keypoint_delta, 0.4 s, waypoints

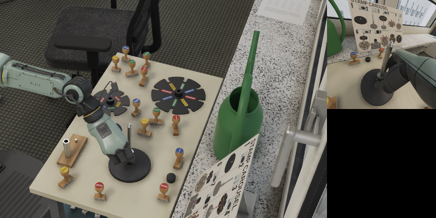R -56 1240 1060, 37 91 17, 42 0 -91, 15, tips 19 33 149, 20 80 150, 8 53 89, -13 48 80. Camera 2032, 3 70 71, 100 -4 0

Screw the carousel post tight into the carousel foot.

R501499495493500510503500505t500500500i501498500m500500500r500500499
